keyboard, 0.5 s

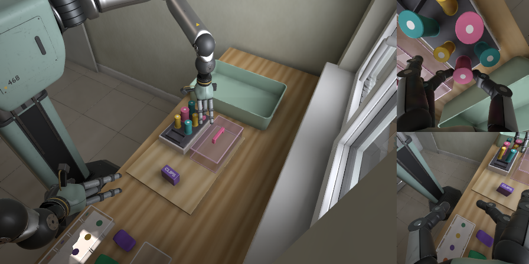R -303 670 359, -2 63 78, 100 -1 3, 52, tips 0 -35 145, 23 103 129, 0 34 146, -23 101 131. L 48 806 807, 0 100 -2, -20 2 98, 32, tips 0 26 145, 23 -81 144, 0 -24 146, -23 -87 141. Base. Camera 923, 3 77 64, 100 -4 0

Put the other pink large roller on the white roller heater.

L> r2 z3 thumb 0 12 3 middle 0 -18 5
